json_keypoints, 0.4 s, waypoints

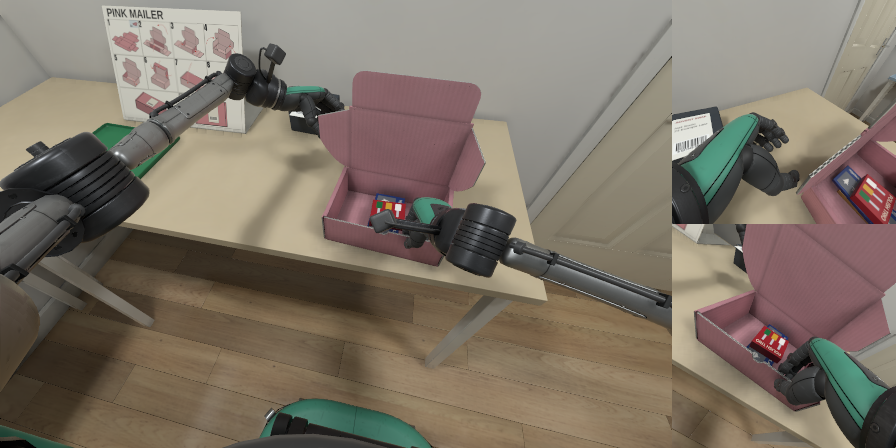R 452 -44 846, 7 15 -99, 100 5 8, 0, tips 16 41 124, 22 53 126, 5 52 124, -12 49 122, -27 50 109. L 672 138 911, -23 -66 -71, -94 35 -3, 45, tips 15 -17 124, 21 -76 125, 4 -77 125, -13 -77 122, -27 -80 109. Base. Head 12 45. Camera 134 17 1285, 59 15 -79, 20 -98 -3
{"right": {"points": [443.4, -61.6, 964.3, 442.5, -44.5, 845.1, 462.4, -43.6, 846.8], "thumb": [16.4, 40.6, 123.5], "index": [21.5, 53.2, 125.9], "middle": [4.5, 51.8, 124.0], "ring": [-12.5, 49.0, 121.8], "little": [-27.5, 49.5, 108.8]}, "left": {"points": [699.9, 217.3, 996.4, 641.9, 149.4, 910.0, 702.7, 126.3, 911.7], "thumb": [15.3, -16.6, 123.9], "index": [20.8, -76.5, 125.4], "middle": [3.8, -76.9, 125.2], "ring": [-12.8, -77.2, 121.7], "little": [-27.3, -79.8, 108.8]}, "base": [0.0, 0.0, 0.000], "head": [0.208, 0.787]}

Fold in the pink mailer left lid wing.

{"right": {"points": [444.2, -62.5, 956.9, 442.9, -44.9, 837.8, 462.8, -43.7, 839.5], "thumb": [19.0, 68.9, 108.7], "index": [19.2, 33.8, 116.8], "middle": [4.9, 46.7, 121.2], "ring": [-11.7, 44.6, 119.2], "little": [-27.4, 50.2, 108.7]}, "left": {"points": [696.9, 215.8, 995.9, 637.3, 149.2, 909.4, 697.9, 124.8, 911.2], "thumb": [15.4, -16.7, 123.9], "index": [20.6, -76.3, 125.4], "middle": [3.8, -77.1, 125.2], "little": [-27.2, -79.8, 108.8]}, "base": [-0.1, -0.1, 0.000]}
